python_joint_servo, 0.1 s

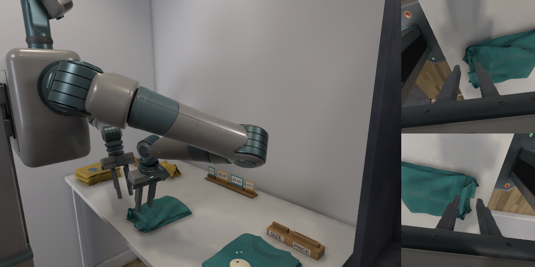R joints 66 33 -111 141 -136 70 25, 306 -49 104, 0 31 -95, -100 0 0, 38. L joints 61 42 -105 144 -136 71 10, 300 93 105, 0 -31 -95, 100 -9 3, 35. Torso joints 841. Base. Camera -114 -859 582, 64 73 -22, 75 -66 -2
right.servo_j([1.161, 0.573, -1.929, 2.459, -2.371, 1.215, 0.430])
right.gripper.move(0.038)
left.servo_j([1.060, 0.738, -1.833, 2.507, -2.367, 1.234, 0.181])
left.gripper.move(0.035)
torso.move(0.841)
base.move(0.000, 0.000, 0.000)

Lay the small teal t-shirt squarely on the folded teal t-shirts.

right.servo_j([1.273, 0.519, -1.898, 2.414, -2.201, 1.241, 0.416])
right.gripper.move(0.039)
left.servo_j([1.198, 0.777, -1.854, 2.508, -2.219, 1.226, -0.017])
left.gripper.move(0.036)
